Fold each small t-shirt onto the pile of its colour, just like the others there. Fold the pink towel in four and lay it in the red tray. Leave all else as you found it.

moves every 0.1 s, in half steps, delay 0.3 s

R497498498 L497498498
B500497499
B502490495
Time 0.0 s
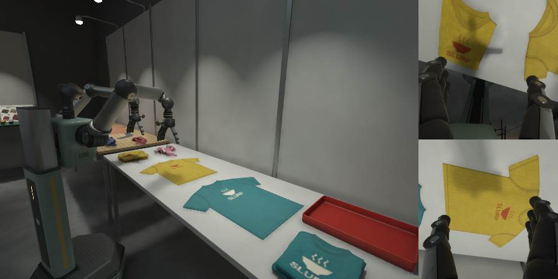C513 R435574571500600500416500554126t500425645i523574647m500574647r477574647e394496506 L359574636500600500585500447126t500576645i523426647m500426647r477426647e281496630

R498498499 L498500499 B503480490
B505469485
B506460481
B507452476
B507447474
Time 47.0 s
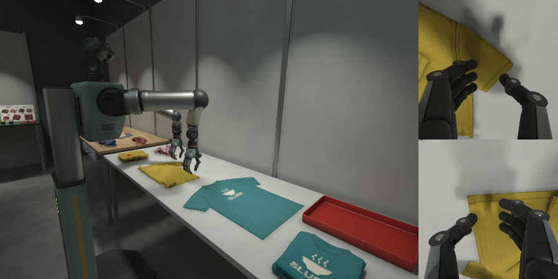C513 R476622555500600501426500433035t500473645i523526647m500525646r477526646e484509492 L442622625499600500575501566036t500528645i523474646m500474647r477474646e377516624

R496498500 L496496500
hold
hold
hold
R499498502
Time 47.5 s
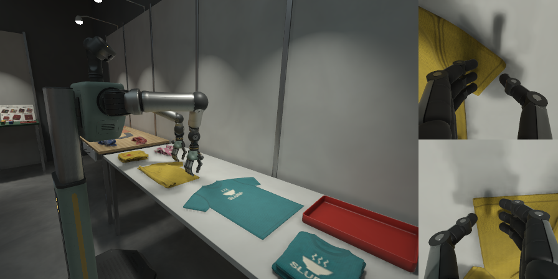C513 R476623555500600501426501433035t500473645i523526647m500525646r477526646e484509493 L443623625499600500575500567036t500528645i523474646m500474647r477474646e378517623

hold
hold
hold
R496508495 L494510499
R494518494497500501500e498508515 L492520497499500497500
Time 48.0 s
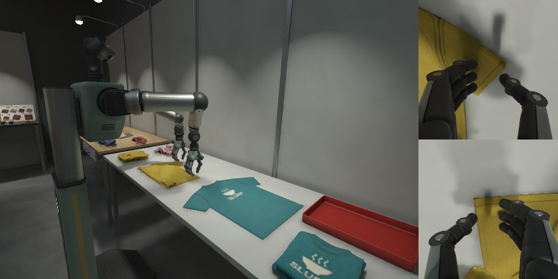C513 R476623555500600501426501433035t500473645i523526647m500525646r477526646e484509493 L443623625499600500575500567036t500528645i523474646m500474647r477474646e378517623

R494524494 L490524496
R495520497 L492522497
R495512492 L492514497
hold
hold
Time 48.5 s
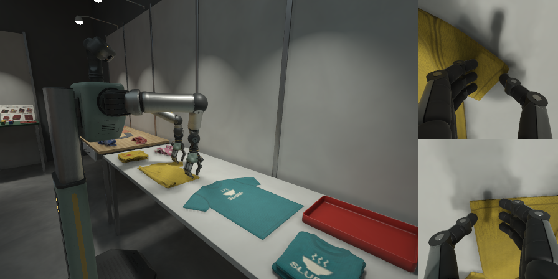C513 R476628554500600500426499433035t500473645i523526647m500525646r477526646e484512494 L442628625500600500575500567036t500528645i523474646m500474647r477474646e376520624

hold
R497500501
L497500501
R498502499 L497502501
R498504499 L498504499
R498504499 L498506499
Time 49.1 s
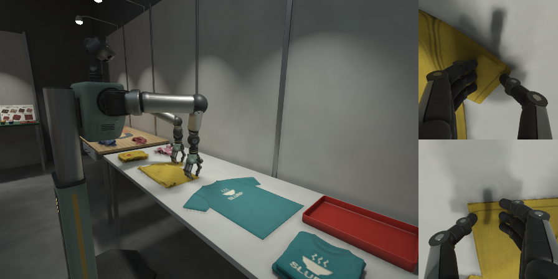C513 R475629554500600500426500433035t500473645i523526647m500525646r477526646e484512494 L441629625500600500575500567036t500528645i523474646m500474647r477474646e376520624

R498504499 L498506499
R498504499 L497506498i500499500
R498506499
hold
R500504500m500501500
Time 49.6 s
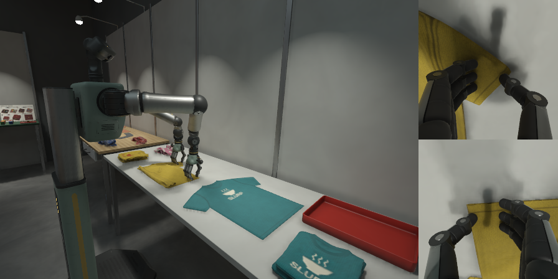C513 R475630554500600500426500433035t500473645i523526647m500525646r477526646e484513495 L442630625500600500575500567036t500528645i523475646m500474646r477474646e377521623

Li500499501r500499501
Rr500501500
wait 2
Rt500503500i500496500m500497500r500497500 Lt500497500i500503500m500503500r500503500
Rt500505500i500495500m500496500r500496500 L498504499t500495500i500505500m500505500r500505500
R498502499i500495500m500496500r500496500 Lr500505500
Rt500504500i500495500m500496500r500496500 Lt500495500i500504500m500504500r500505500
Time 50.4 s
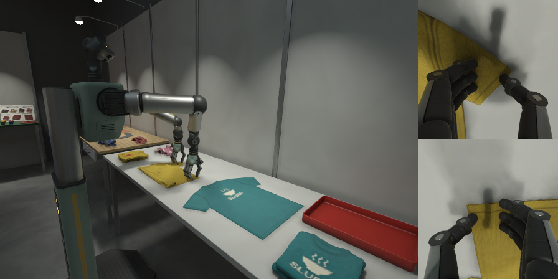C513 R475630554500600499425499433035t500473645i523526647m500525646r477525646e484513495 L442630625500600500575500567035t500527645i523475646m500474646r477475647e377521623

Rt500504500i500495500m500496500r500496500 Lt500496500i500504500m500504500r500505500
R500504500t500504500m500496500r500496500 Lt500496500i500504500m500504500r500505500
Rt500504500i500496500m500496500r500496500 Lt500496500i500504500m500504500r500505500
R498502499t500504500i500496500m500496500r500496500 Lt500496500i500504500m500504500r500505500
Rt500504500i500496500m500496500r500496500 Lt500496500i500504500m500504500r500505500
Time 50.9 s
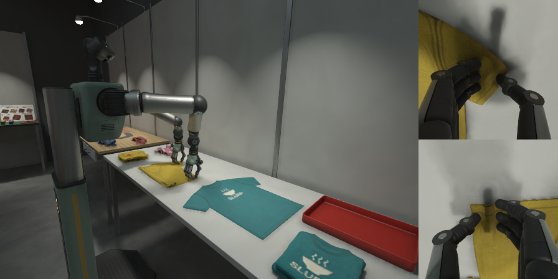C513 R475630554500600500425500433022t500479645i523519646m500519646r477520646e484513495 L442630625500600500575500566023t500521645i523481646m500481646r477482647e377521623

R498504499t500504500i500496500m500496500r500496500 L496506500t500496500i500504500m500504500r500505500
Rt500504501i500496501m500496501r500496501 Lt500496500i500504500m500504500r500505500
Rt500504501m500496501r500496501 L496504500t500496501i500504501m500504501r500505500
Rt500504500i500496500m500496500r500496500 Li500504501m500504501r500505500
R500504500t500505500i500495500m500495500r500495500 Lt500496500i500504500m500504500r500505500
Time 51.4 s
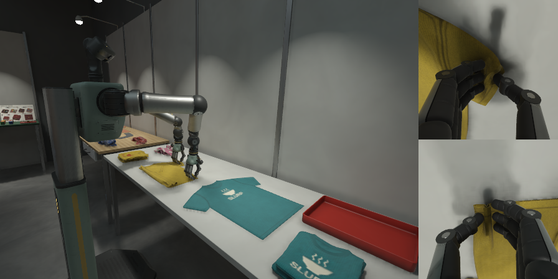C513 R475630554500600500426500433010t500485645i523513646m500513646r477513647e484513495 L442630625501600500575500566010t500515644i523488646m500487646r477489647e377521623

Rt500505500m500495500r500495500 L498506499t500495500i500505500m500505500r500505500
Rt500505500i500496500m500495500r500495500 Lt500495500i500505500m500505500r500506500
Rt500505500i500496500m500494500r500495500 Lt500496500i500505500m500505500r500506500
Rt500501499i500496500m500498499r500495499 Lt500499500i500505500m500506500
R499504497t500501499i500495500r500495500 L496506500i500505500m500502499
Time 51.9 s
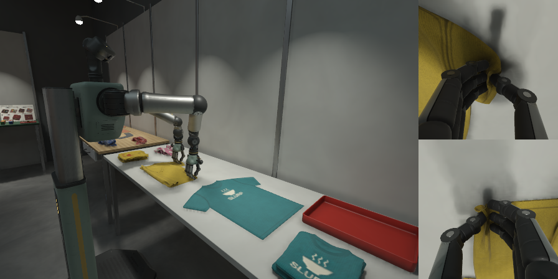C513 R475630554500600500426500433002t500489645i523508646m500509647r477507647e484513495 L442630625501600500575500566002t500511645i523494647m500492647r477495647e377521623

Ri500495500r500495500 Lt500490496i500504498m500506497r500505497
Rt500505498i500499499m500496499r500499499 L497504501t500481491i500507496m500511495r500509495
Rt500514494i500495497m500492497r500495497 Lt500475486i500510494m500515493r500512493
Rt500522489i500492495m500487495r500492495 Lt500477487r500509495
Rt500524487i500490495m500486494r500491495 L497504498i500504497
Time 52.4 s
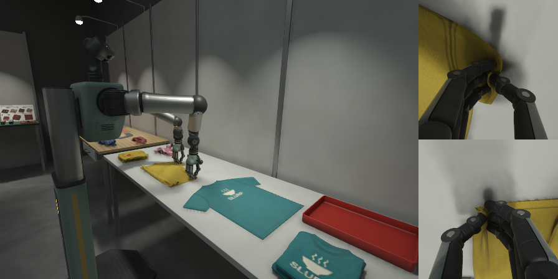C513 R475630554500600500426500433002t500489645i523503647m500509647r477502647e484513495 L442630625501600500575500566000t500510645i523500645m500492647r477502645e377521623

Ri500493497m500485494 Li500501499r500503499
hold
Rt500521488 L494506499
R498504499
hold
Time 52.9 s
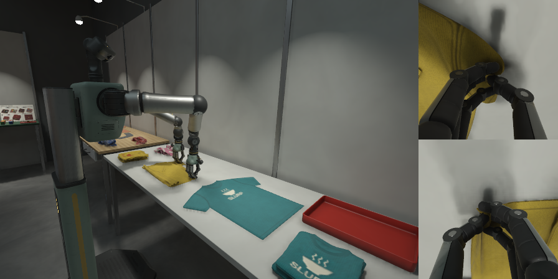C513 R476630554500600500426500433000t500493644i523493641m500510647r477495642e484513495 L442630625501600500575500566000t500507644i523507641m500490647r477509642e377521623

hold
hold
hold
hold
L497504498
hold
L496506500
hold
hold
hold
hold
L497504498
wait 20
R498500496501500498500 L494496499501500498500
R497496498502502497500 L492484497
R497490498503502495500 L492470495504500498500t500481489
R497484498506500494500 L490460494506500494500
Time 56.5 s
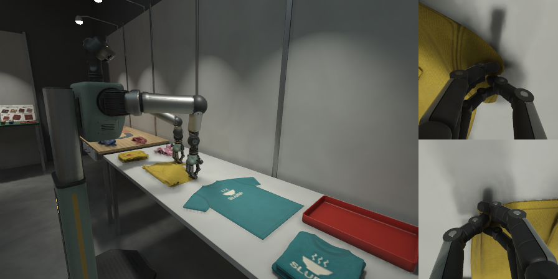C513 R476630554500600500426500433000t500493644i523493641m500511647r477495642e484513494 L441629625501600500575499566000t500506644i523507641m500489648r477509642e376520624

R498482496506500494500m500482493r500497499 L486458489506500494500
R497484498506500494500 L483460489506500494500
R497486498507500493500 L481464486507500493500
R496488495506500490500 L480468483507500493500
R493488493506500490500 L475470480508500491500
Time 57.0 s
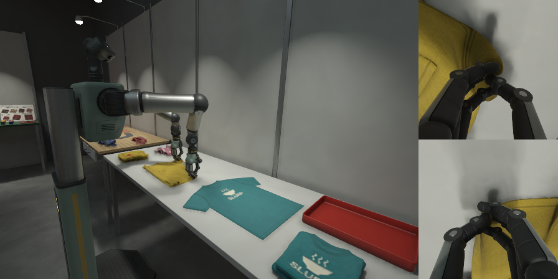C513 R475627554505600504425507434000t500495644i523493641m500512648r477494642e485511491 L439620623505600505575493566000t500504643i523507641m500488649r477510642e370514629

R493488493509500489500 L472470478508500491500
R493490493509500489500 L469476474508500491500
R491494492508500491500 L469484471508500491500
R490496494508500491500 L468490473508500491500
R490496494509500489500 L468494473508500491500
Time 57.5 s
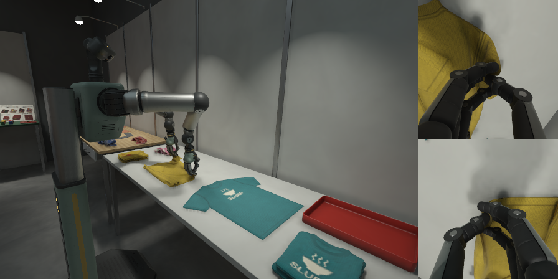C513 R474624553514598512426518435000t500495644i523493641m500512648r477494642e486509487 L433612617513598512574482565000t500503643i523507641m500487649r477510641e362509634

R489496491509500489500r500498499 L466496472508500491500e487496506
R489496491508500491500 L464498471508500491500e492496505
R489498491508500491500 L467498470508500491500
R489500491508500491500 L467502470508500491500
R491500492510500492500 L468504473508500491500
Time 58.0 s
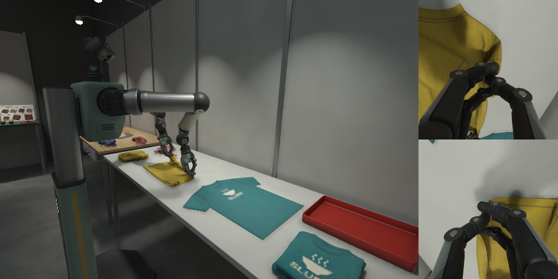C513 R472623551523595519429530437000t500495644i523493641m500512648r477493642e486510484 L425610610522596520571470563000t500503642i523507641m500487649r477510641e357508636

R491502492508500491500 L468510473508500491500
R491504492508500491500 L469518474508500491500
R490506494508500491500e503520492 L469522474508500491500
R491506492508500491500e503528483 L471524475508500491500
R493506493508500491500e502526485 L471524475508500491500
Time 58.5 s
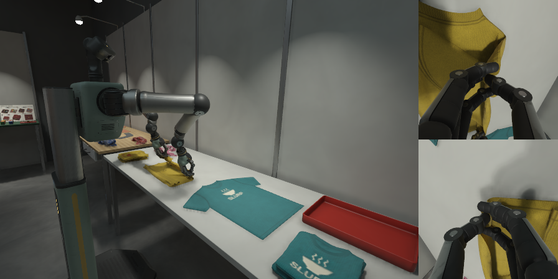C513 R470623549530591527431541440000t500495644i523493641m500512648r477493642e487512482 L416613603530591527568460561000t500503642i523507641m500487649r477510641e357511636

R493506493507500493500e499520490 L473526476507500493500
R492506495506500494500 L476526478506500494500
R492506495506500494500 L475528480505498496500
R493506496506500494500 L477528481505500496500
R494506494503500495500 L482524484505500496500
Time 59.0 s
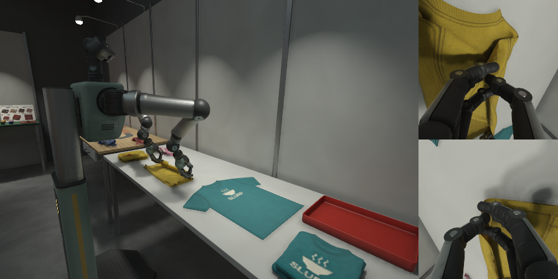C513 R468626548537587533435550443000t500495644i523493641m500512648r477493642e487518478 L409620596537587533565450558000t500503642i523507641m500487649r477510641e361519634

R496504495e500518488 L487518487
R497502498501500498500e498514492 L493510493501500498500
Re500506496
hold
hold
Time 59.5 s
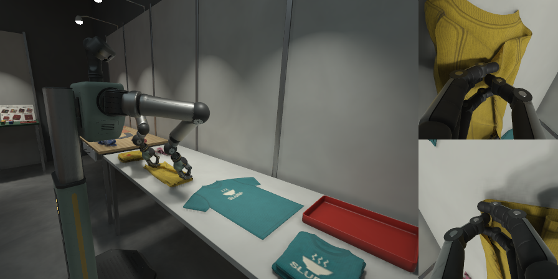C513 R467627547540585535436553444000t500495644i523493641m500512648r477493642e487522476 L406626593540585535563447556000t500503642i523507641m500487649r477510641e365526631

hold
R498498499498500503500 L497498498499500502500t500485491
R497498498497500505500t500510493i500507502m500488495r500506502 L497498498495500504500t500493495i500493502m500513494r500492502
R497498498495498504500t500494499i500520505m500501498r500515503 L497498498495500504500t500509501i500480505m500500497r500478505
R497498498495498504500t500482501i500525504m500510498r500528504 L497498498497500505500t500520503i500475505m500491498r500474505
Rt500480502i500518503m500512499r500525503 L497498498498500503500t500522503i500482503m500489498r500480503
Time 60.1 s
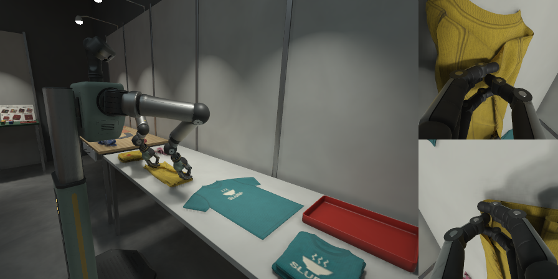C513 R467627547538586534436552443000t500495644i523493641m500512648r477493642e487521476 L406626593539586534564448557000t500503642i523507641m500487649r477510641e364525631

Rt500483502i500514502 Li500486502r500483502
Rt500492501i500508501m500504501 Lt500508501i500492501m500496500r500490501
Rm500501500r500502500 Lt500503500
hold
hold
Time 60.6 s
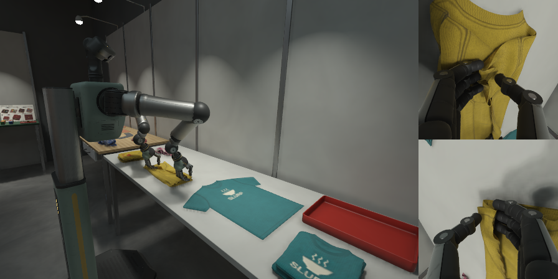C513 R467627546536587532435549442029t500476645i523519647m500523646r477522646e487521476 L405626593536587532565451558028t500523645i523480647m500477646r477481647e363524632

R495498497495500504500i500501500 L493498496495500504500
R492498495491500511500 L491498492492498509500
R488496493486500515500 L489496488488500516500
R486496489484502518500 L485496486483500520500e486480510
R483496485483502520500 L483496485481500519500e485478509
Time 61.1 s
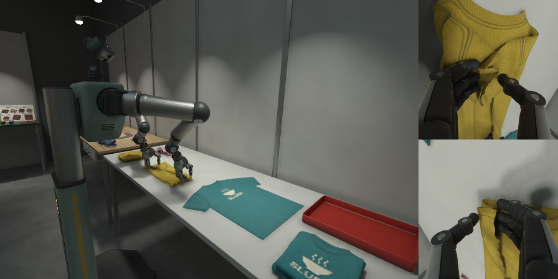C513 R466627546533590530433544440030t500475645i523523647m500523646r477523646e487520477 L404626592533590530566455560030t500525645i523477647m500477647r477477647e362524633

R483496485481500519500 L480498483481500519500e484488507
R482498484481500519500 L478498482484500518500
R479498485485500517500 L478498482485500517500
R481498486486500515500 L480496483486500515500
R483496485486500515500 L480494483486500515500
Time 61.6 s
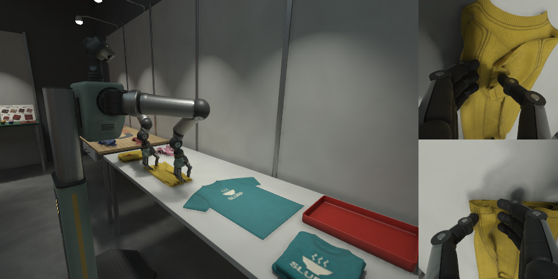C513 R461627542515598513427520435030t500475645i523523647m500523646r477523646e487517480 L399625587515598513573480565030t500525645i523477647m500477647r477477647e359520635

R483490485489500514500 L482490484489500514500
R485484486491500511500 L484484488491500511500
R489476491492500509500 L487478490492500509500
R492470495493500507500 L489474491493500507500
R495470497 L493474496
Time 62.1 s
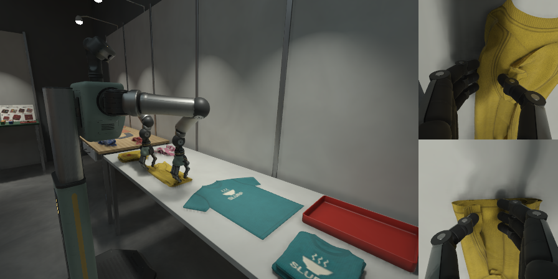C513 R457625538503600503425505434030t500475645i523523647m500523646r477523646e487515480 L395623583504600503574495567030t500525645i523477647m500477647r477477647e357518636

R498472496 L497476501499500502500
R498472499 L502476501
R499470502 L505474503
R500470500 L507472507
R500470500 L506472509
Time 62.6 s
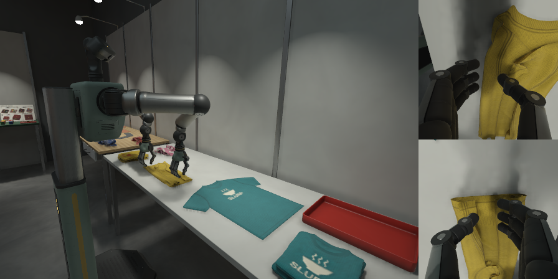C513 R456617537500600500425500433030t500475645i523523647m500523646r477523646e487511479 L394616583500600500574500567030t500525645i523477647m500477647r477477647e356514636

R502476501e499480502 L507478507
R500482500 L507484507
hold
R498496499 L500496500
hold
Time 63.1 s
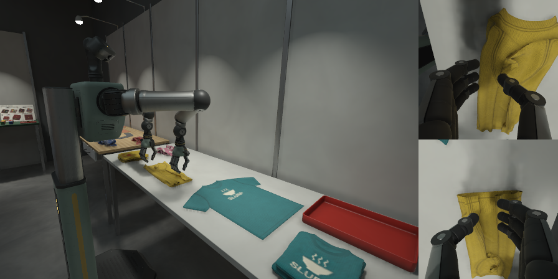C513 R457611538500600500425500433030t500475645i523523647m500523646r477523646e487506479 L396611585500600500574500567030t500525645i523477647m500477647r477477647e355510637

hold
B500501499
B499505491
B496512475
R497498501 B494521458
B493528446
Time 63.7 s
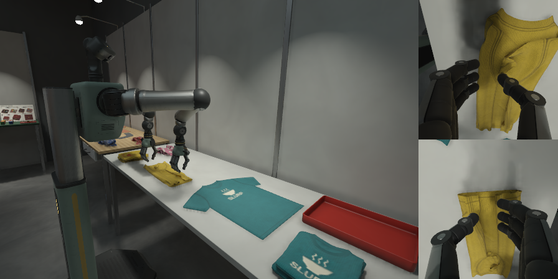C513 R457611537500600500425500434030t500475645i523523647m500523646r477523646e486506478 L397611585500600500575500566030t500525645i523477647m500477647r477477647e356510637

B492533437
B492534434
B493532436
B494528444
B494522456
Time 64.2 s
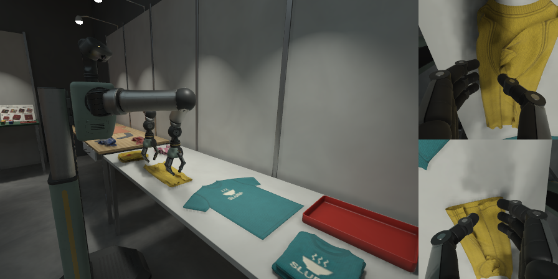C513 R449611524500600500413500451030t500475645i523523647m500523646r477523646e466506460 L400611582500600500587500549030t500525645i523477647m500477647r477477647e371510642

B496513472
hold
hold
hold
hold
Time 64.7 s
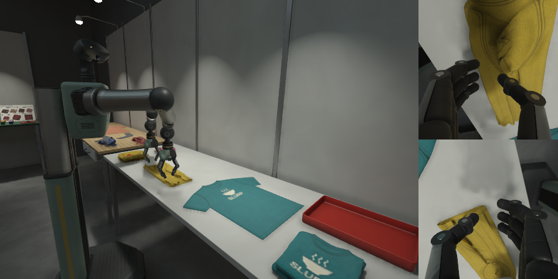C513 R443611515500600500407500463030t500475645i523523647m500523646r477523646e451506449 L402611580500600500593500537030t500525645i523477647m500477647r477477647e382510643

hold
hold
hold
hold
hold
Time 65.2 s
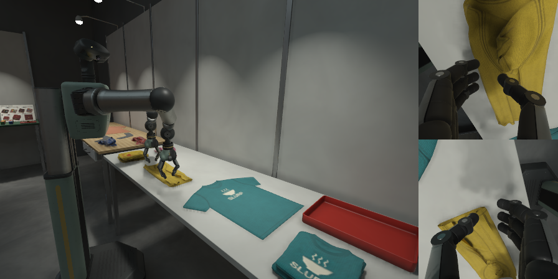C513 R443611515500600500407500463030t500475645i523523647m500523646r477523646e451506449 L403611580500600500593500537030t500525645i523477647m500477647r477477647e382510643

hold
Re501502503 Le494524506
Le487546509
Le487548509
Le487550506
R498500499500502500500t500498500i500502500m500502500r500502500 L501500498500502500500t500502500i500498500m500498500r500498500e491542504
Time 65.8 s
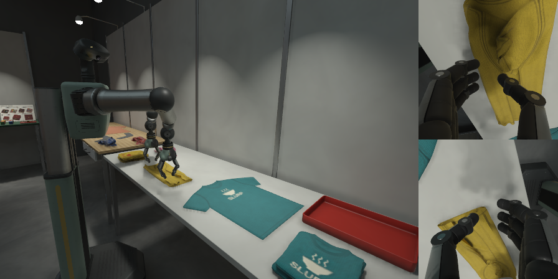C513 R443611515500600500407500463030t500475645i523523647m500523646r477523646e451506449 L403611580500600500593500537030t500525645i523477647m500477647r477477647e381514644

R500496500500508500500 L513498499500508500500e502510497
R498498499500514500500 L527500498500514500500e513490491
R499498502500520500500 L544496497501522498500e518488486
R498500503500526500500 L553498495500526500500
R500500504500530500500 L556498493500528500500
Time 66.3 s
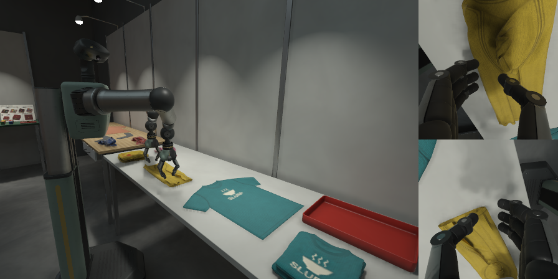C513 R444611515500600500406500467033t500474645i523525647m500525646r477524646e451506449 L405611580500600500594500533033t500526645i523476647m500475647r477476647e380520644

R500500504500530500500 L556498493500530500500
R498500503500528500500 L556498490501530498500
R498500503498528499500 L555498487499528497500
R499500506498530499500 L553498486498528499500
R499500506500528500500 L552498485500528500500
